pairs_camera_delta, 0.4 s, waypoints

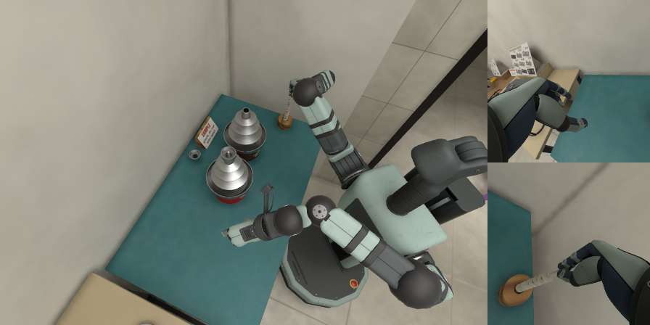R 233 -330 1249, -9 38 92, -39 -86 32, 1, tips 12 30 104, 20 41 105, 5 46 105, -8 34 55. L -23 186 730, -20 18 96, 90 -37 25, 32, tips 13 -9 105, 13 -69 106, 6 -37 62, -8 -34 55. Base. Camera 1135, 2 -51 -86

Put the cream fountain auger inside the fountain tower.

R: position x=+0 y=-13 z=-20 grip=-1 thumb thumb_x=+2 thumb_y=+9 thumb_z=-3 index index_x=+0 index_y=+0 index_z=-1 middle middle_x=+0 middle_y=-3 middle_z=-1 ring ring_x=+0 ring_y=+0 ring_z=-3 | L: position x=+0 y=+0 z=+0 grip=-1 thumb thumb_x=+0 thumb_y=+0 thumb_z=+0 index index_x=+0 index_y=-1 index_z=+0 middle middle_x=+0 middle_y=+0 middle_z=+0 ring ring_x=+0 ring_y=+0 ring_z=+0 | base forward=+0 left=+0 turn_left=+0.0
